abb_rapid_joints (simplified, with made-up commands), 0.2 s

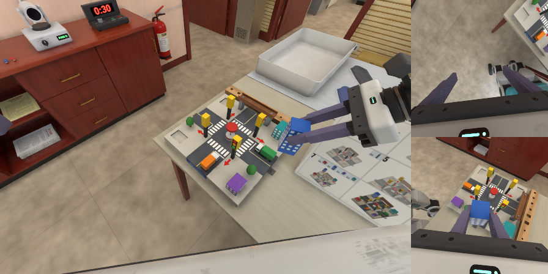R joints 33 103 -40 129 -57 45 135, 379 -265 1013, 32 58 -75, 87 -49 0, 44. L joints -7 123 31 113 129 -95 36, 341 334 1163, 0 0 -100, 0 -100 0, 128. Torso joints 385. Base. Camera 144 -9 1346, 60 -8 -80, -13 -99 0
T_ROB_R: MoveAbsJ [33.1,103.0,-39.9,128.7,-56.8,44.7,135.3], v10, fine, tool0;
T_ROB_R: g_MoveTo 43.6;
T_ROB_L: MoveAbsJ [-7.4,123.0,31.2,112.6,128.6,-95.1,35.9], v10, fine, tool0;
T_ROB_L: g_MoveTo 128.0;
Set_torso [384.8];
Set_base [0.0,0.0,0.0];

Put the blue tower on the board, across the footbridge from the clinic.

T_ROB_R: MoveAbsJ [30.3,87.6,-27.9,123.5,-72.5,54.5,152.4], v400, fine, tool0;
T_ROB_R: g_MoveTo 39.7;
Set_base [-0.2,0.0,0.0];
